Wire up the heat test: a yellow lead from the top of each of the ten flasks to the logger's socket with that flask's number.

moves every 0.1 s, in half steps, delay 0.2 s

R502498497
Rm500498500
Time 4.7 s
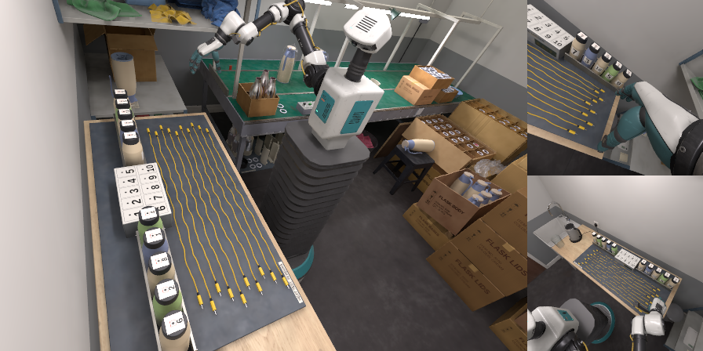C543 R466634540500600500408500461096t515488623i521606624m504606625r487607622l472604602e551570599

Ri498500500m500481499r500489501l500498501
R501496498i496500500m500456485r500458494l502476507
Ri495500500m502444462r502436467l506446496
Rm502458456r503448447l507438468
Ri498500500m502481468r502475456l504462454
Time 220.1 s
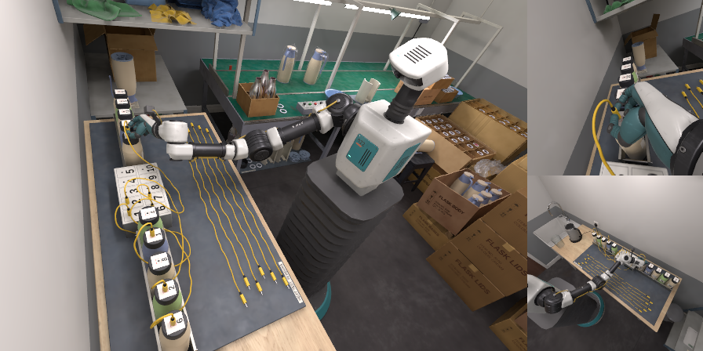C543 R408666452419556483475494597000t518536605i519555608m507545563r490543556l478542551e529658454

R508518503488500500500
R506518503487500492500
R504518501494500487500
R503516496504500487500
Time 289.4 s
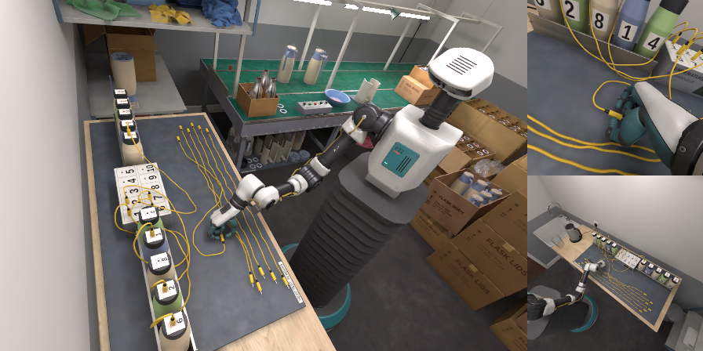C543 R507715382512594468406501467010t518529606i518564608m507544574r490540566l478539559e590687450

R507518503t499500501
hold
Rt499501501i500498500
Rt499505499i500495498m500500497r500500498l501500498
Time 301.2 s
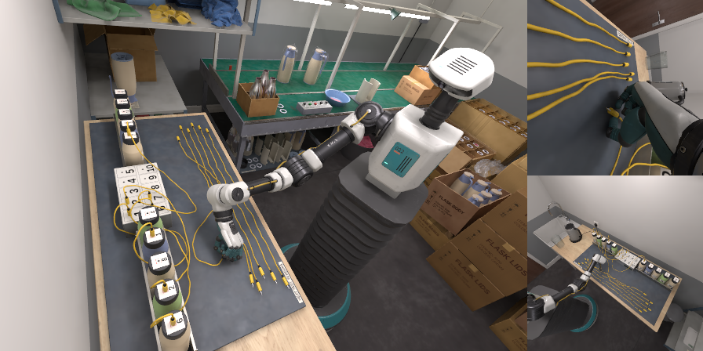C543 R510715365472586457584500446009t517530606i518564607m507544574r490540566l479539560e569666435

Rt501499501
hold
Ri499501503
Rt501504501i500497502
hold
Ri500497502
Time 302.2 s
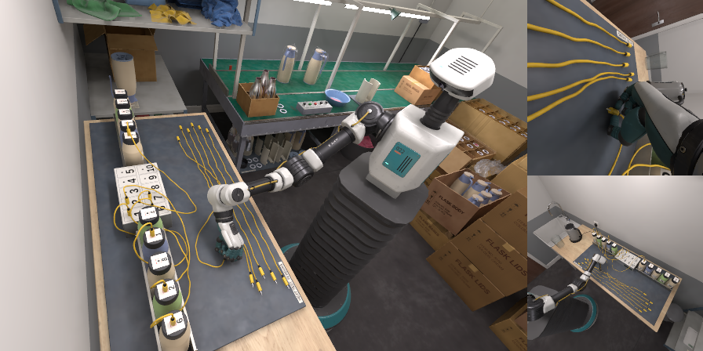C543 R510716365472586457584500446004t517534606i518562606m507544574r490540566l479539560e569666435

Rt502503498i501496499m500500497r500500497l500500497
R504518508t502505498i501494499l501500497
Rt501504499m500500497r500500497
Rm500500497r500500497l501501497
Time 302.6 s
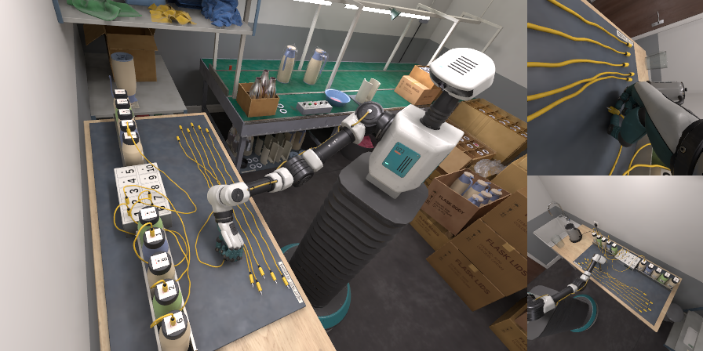C543 R510716364473586457584499446002t517536604i518561605m507544572r490540564l479539558e569666434

Rm500500497
Rm500500497r500500497
Rm500500497r500500497l500500498
R501514509m500500497l500500498
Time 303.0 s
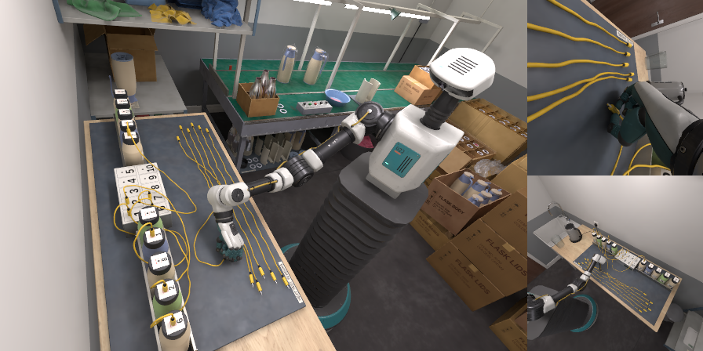C543 R510716364473586457584499446000t518537604i518561605m507544569r490540561l479540555e569666435

R499506508m500500497r500501497l500500498
R500500506m500500497l500501498
R499494504t501503499i501494499m500501498
R499490502502506501500t500503499r499501499
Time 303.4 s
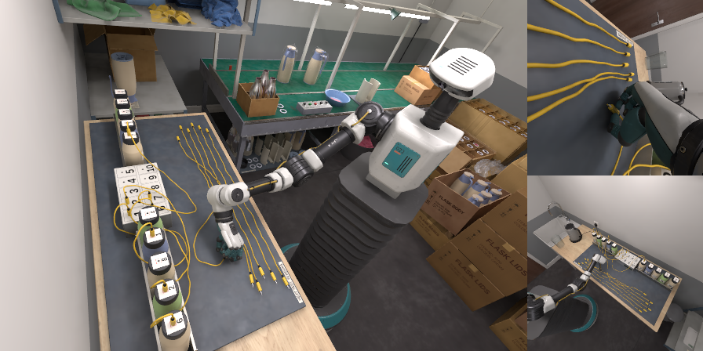C543 R510716365473586457584499446000t518537604i518560606m507544565r491541558l479540553e569666435

R500490500502516501500t500504499m500501499l500501499
R503490497502528501500t500502500i501496499r499501499
R504492495503540499500t499500500i500498499r500501500l500501500
R503494493501550498500m500500502r500501501l500500501
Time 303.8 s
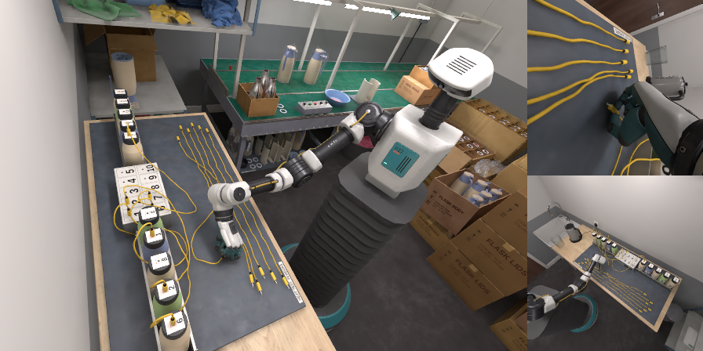C543 R509715365470587461580500439000t518537604i518559607m507545563r490542556l478541551e570668436

R503496493501556498500t500501500
R503496493501556498500t500502500i500497499r500500501
R501494492501558496500i500498499m500499501r500500501l501499501
R500496494501558496500i500497499
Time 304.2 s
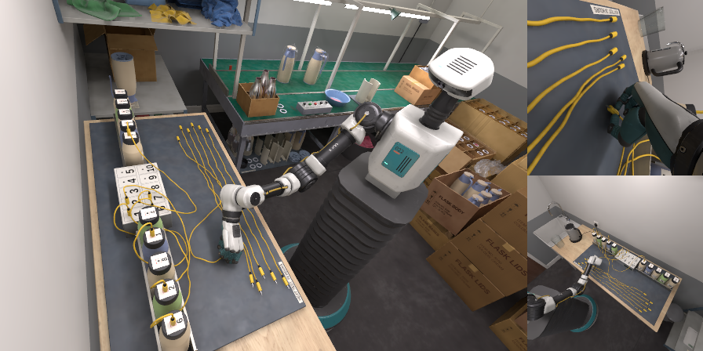C543 R509714364460588475553500415002t518536605i518559607m507545564r490542557l478542552e578676438

R502496494501558498500
R502498494501558498500i501497498
R503498493501558496500t501504498i501496498m500501499r500500499l500501499
R503498493501558496500m500501498r500501498
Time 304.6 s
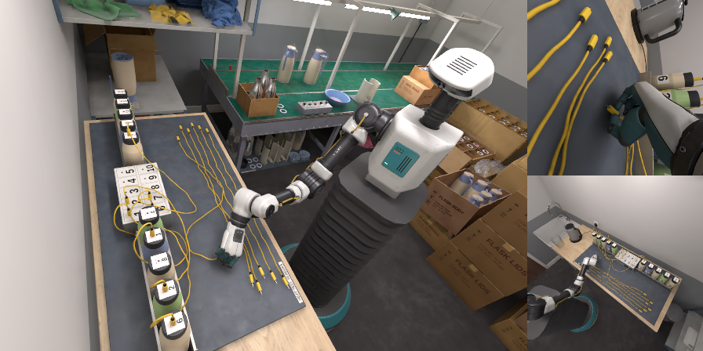C543 R508714364455589493514500401001t518536606i518559607m507544565r490542558l479541553e587681435

R500496494499558497500t501505497i501495497
R500496494499554497500t500505498i501494497l500500499
R502498494499550497500t500504499i501495498
R501498496501542498500t500503499i501496498m500500499
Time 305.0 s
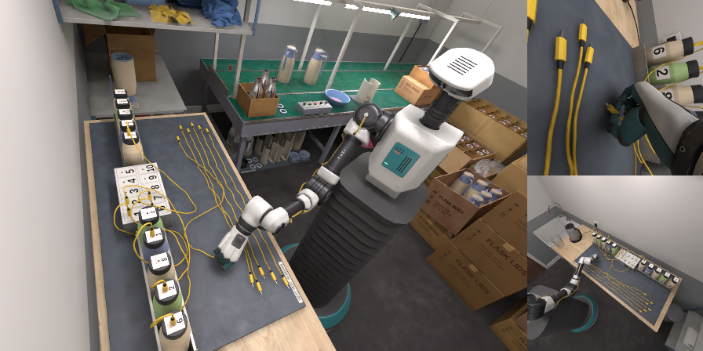C543 R508715363458591509478500403000t518537605i519559607m507545564r490543557l478542552e594681428

R501498498500532500500t500502500
R503496499500522500500t500501500i500498498m500500501
Rr500499501l501500501
Rm500499502r500499502
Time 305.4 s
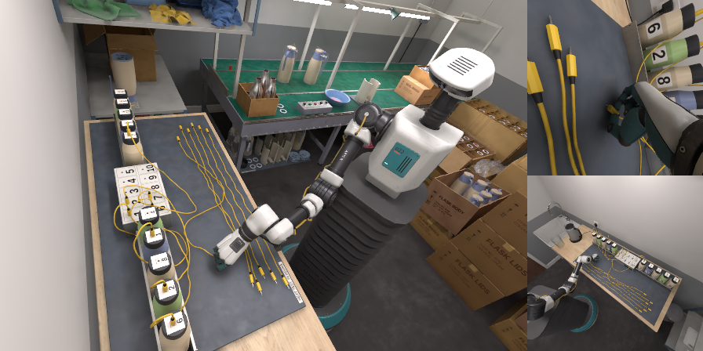C543 R508715363465591521448500415001t518536605i519559608m507545563r490543556l478541551e597679423

Rm500499502l501499502
R503496499
hold
hold
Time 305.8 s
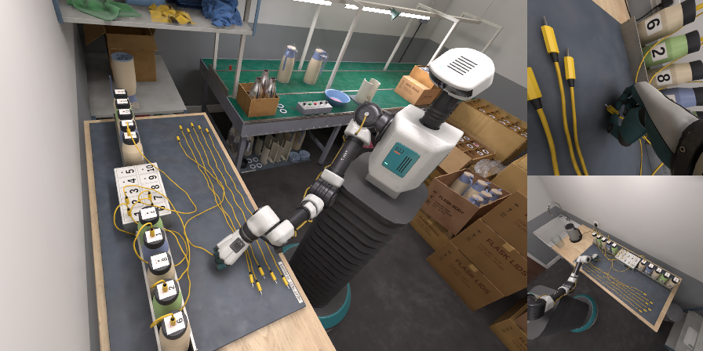C543 R508715363466591522446500416001t518536606i518559607m507544565r490542558l479541553e597679422

R502502501496504494500
R502506501490508488500
R501504503487506482500
R501502503486504480500
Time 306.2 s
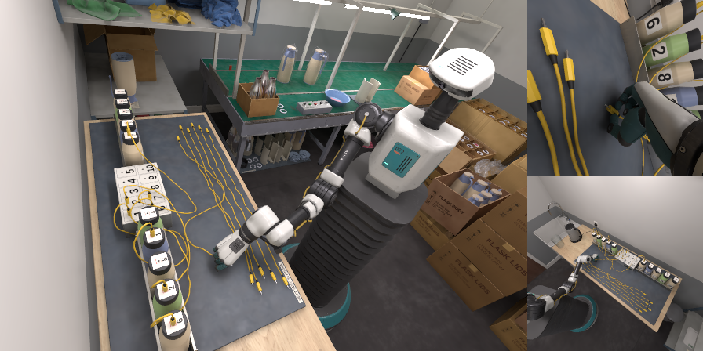C543 R508715362469593521444500417001t518536606i518559607m507544565r490542558l479540553e597679422

R501502503483504472500t500503499i501496499
R501502503475504465500t500504499m500501499r500500499l500501499
R501504503470504459500t500504498i500495498m500501498
R501504503469504458500t500505498i500495498r499501498
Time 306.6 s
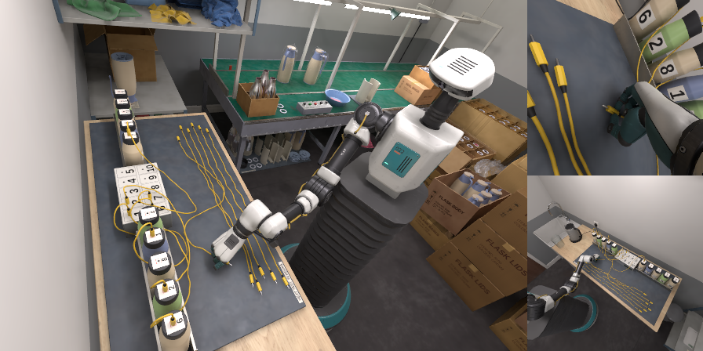C543 R508716362482598512442500419001t518536606i518559607m507544565r490542558l479540553e592678424

R501504503469506458500t501505498i501495498l500501499
R504502501469506458500t501505498m500500499
R504502501470504459500i501495498
R504504501473504464500
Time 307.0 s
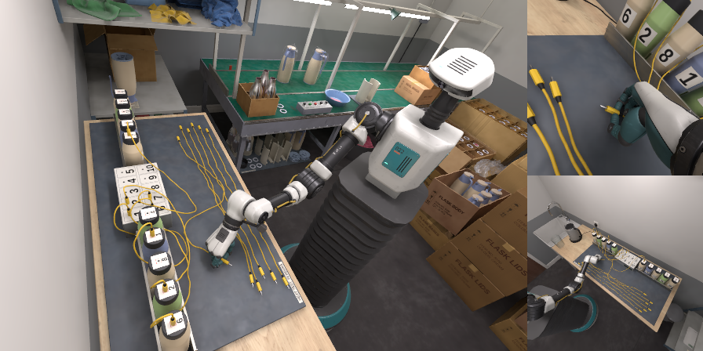C543 R509717362514598488438499421000t518537605i519558606m507545564r490543557l478542552e583676430

R504504501476504472500
R504504501484502481500
R504502500492502488500
hold
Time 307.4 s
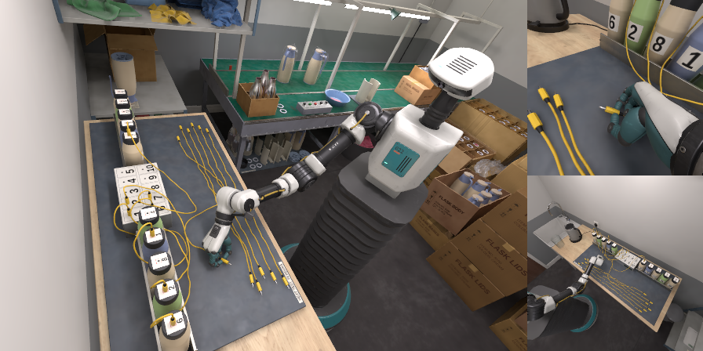C543 R510716361535589470436499423000t518537605i519558606m507545563r489543556l478542551e576674436

hold
hold
R504504501496500494500
R504506501491500490500
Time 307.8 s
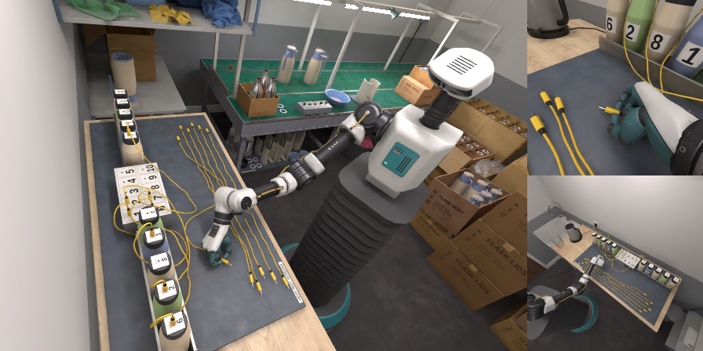C543 R510716361538587468436500423000t518537605i519558606m507545563r489543556l478542551e575673437

R506510502490500488500
R507512503493500491500
R507514503496500492500
hold
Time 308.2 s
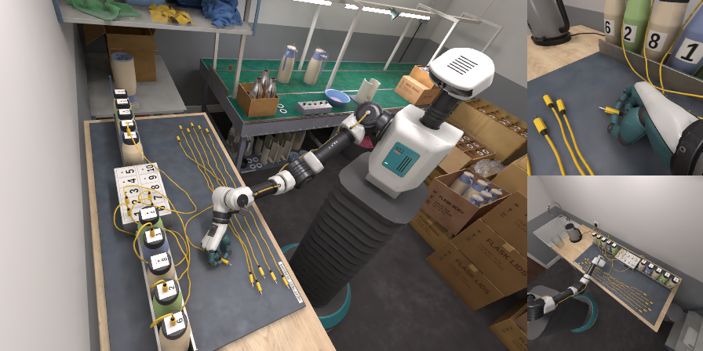C543 R510716361543582463436499423000t518537605i519558606m507545563r489543556l478542551e573672438

hold
Rt500507497i501493498
Rt501511494i502489495
Rt501512493i502488494
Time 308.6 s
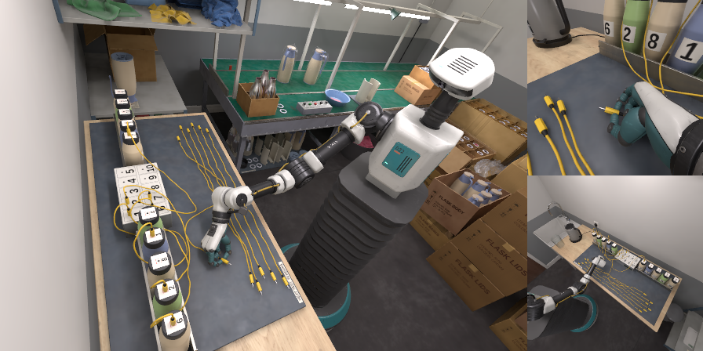C543 R510716361543582462436498423000t518537605i519558606m507545563r489543556l478542551e573672439

Rt501513493
hold
R507514503
R507506503t502513493
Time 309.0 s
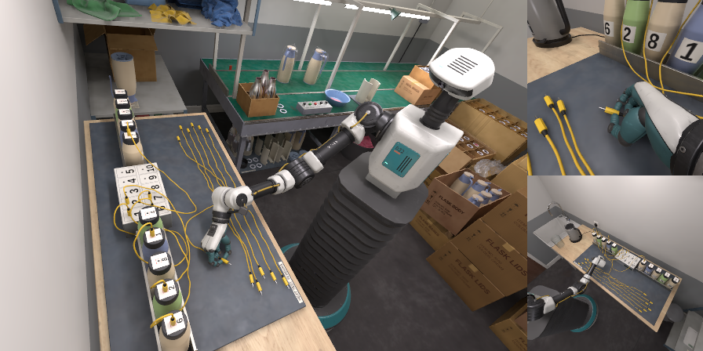C543 R510716361543582462436498423000t518537605i519557607m507545563r489543556l478542551e573672439

R507496503
R508488501
R506476500
R504458500t501511494i502490495r500500499
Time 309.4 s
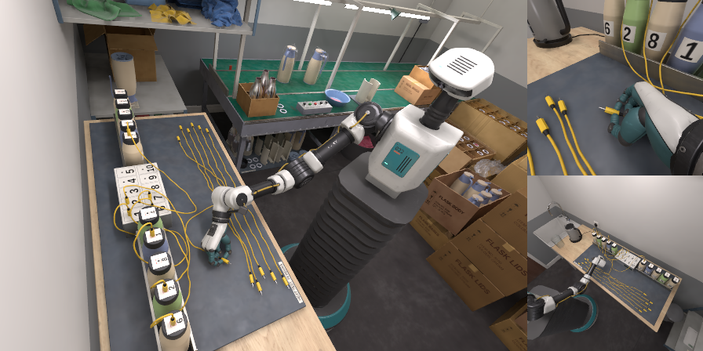C543 R510715361544581463436500423000t517537606i519557607m507545563r489543556l478542551e573672439

R502444501500498504500t501507497i501493497m500500499l500500499
R503440499504492518500t501505498i501495498
R503442499508486535500
R503450503510484547500
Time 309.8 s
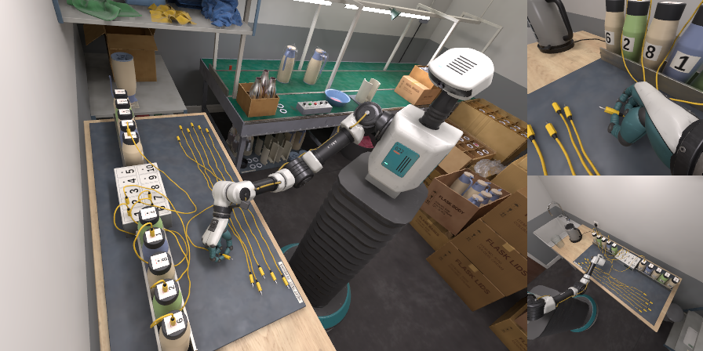C543 R510707361543582463437499423000t518537606i518557607m507545562r489543556l478542551e573673440

R498454510511482551500
R496458516511482551500
R495462519511482551500
R493464523513482552500
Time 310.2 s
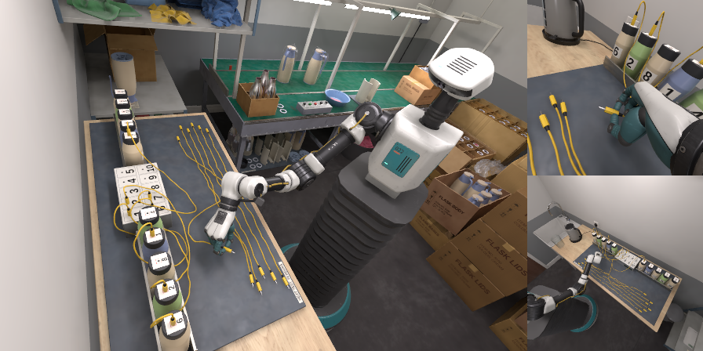C543 R509699362521594472447487416000t518536606i519557608m507545562r489543555l478542550e576675439

R493466523513482552500
R493466523513482552500
R495468526511482551500
R492468527510482553500
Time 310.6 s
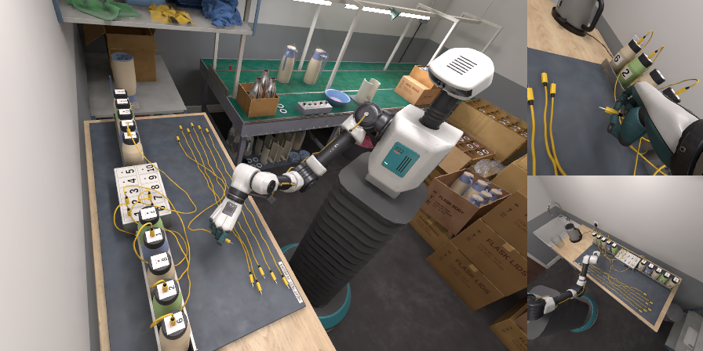C543 R505691368484597482467477408000t518536606i519557608m507545562r489543555l478542550e580678440

R491470529512482554500
R491472529513482552500
R492472527513482552500
R492472527513482552500
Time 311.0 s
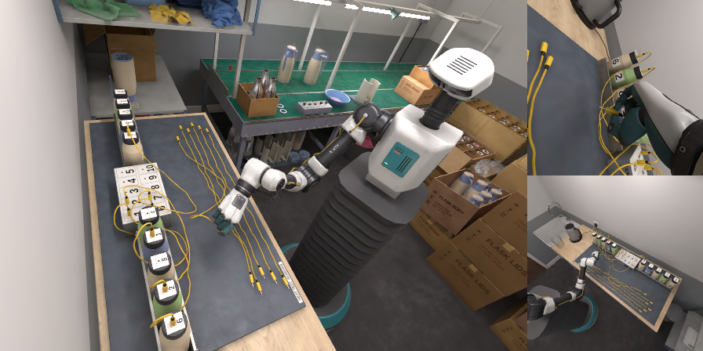C543 R502686373455588485486476404000t518536606i519557608m507545562r489543555l478542550e584682445

R491472529513482552500
R491472529513482552500
R491474529511482551500
R493478525509484546500
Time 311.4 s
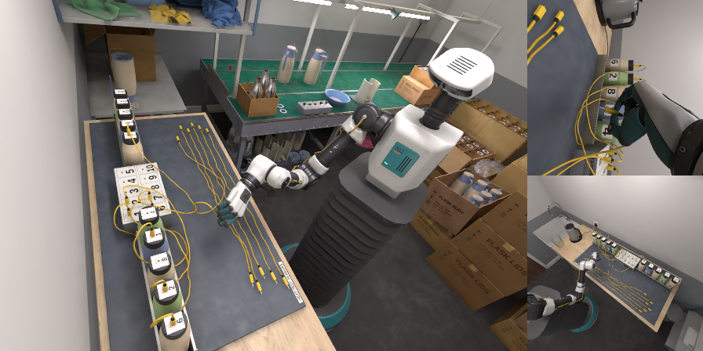C543 R499679380425564484509485401000t518536606i519557608m507545562r489543555l478542550e587686451

R494480521509486540500
R496482518507490528500
R498486512506494519500
R500490506502496511500
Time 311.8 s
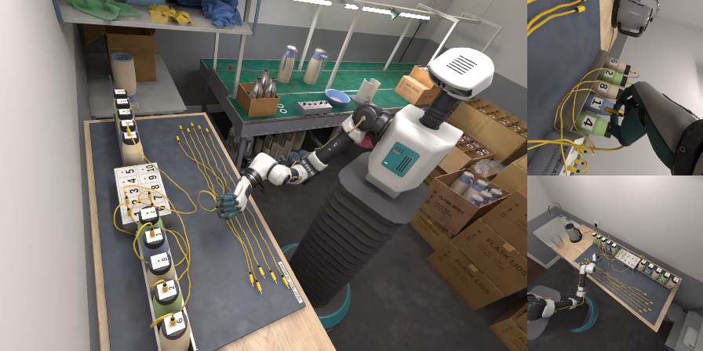C543 R496674385411539478523497403000t518536606i519557608m507545562r489543555l478542550e588688461

hold
hold
hold
hold
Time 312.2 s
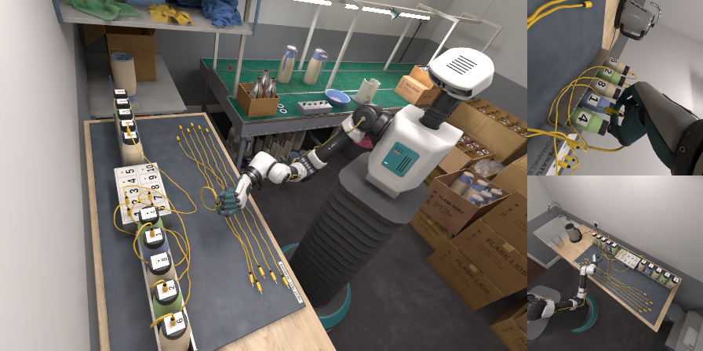C543 R496673386409534476525500403000t518536606i519557608m507545562r489543555l478542550e588688465

hold
R502498501
hold
hold
